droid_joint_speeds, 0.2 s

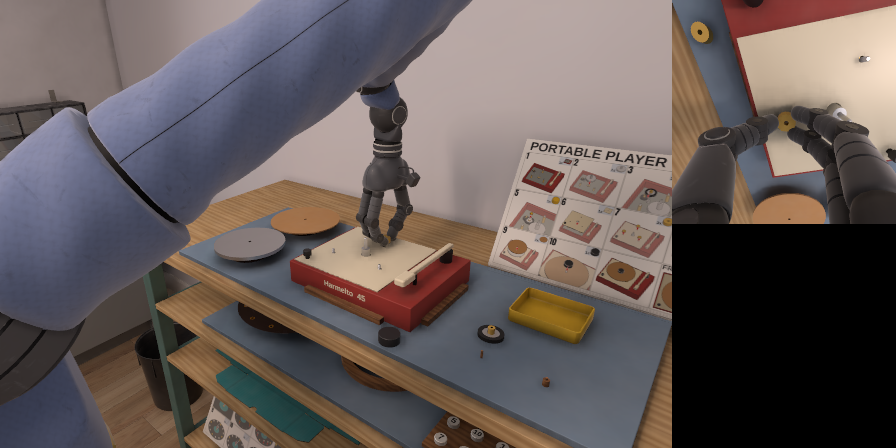R joints 125 22 -130 98 -61 28 -4, 807 -124 87, -1 1 -100, -97 24 1, 13, tips 0 -18 176, 15 18 178, -15 16 178. Torso joints 567. Base. Camera 29 -657 506, 70 61 -39, 65 -76 -3

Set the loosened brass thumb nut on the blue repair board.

[0.15, -0.11, -0.26, 0.07, 0.29, 0.06, -1.78, 1.00, 0.000, 0.000, 0.000, 0.000, 0.000, 0.000, 0.000, 0.000, 0.000, 0.002, 0.000, 0.000, 0.00]
